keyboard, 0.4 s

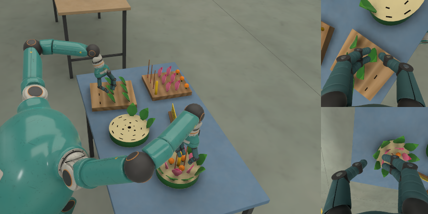R 179 996 872, 0 100 -1, -61 1 79, 34, tips 0 -26 146, 12 25 147, -12 25 147. L -201 1122 1454, 36 92 -14, -71 17 -69, 17, tips 0 18 146, 12 -16 147, -12 -16 147. Base. Camera 2024, 5 65 76, 100 -8 0

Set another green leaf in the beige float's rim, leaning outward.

R> x1 L> a32 f11 w11 i22 e17 l11 x1
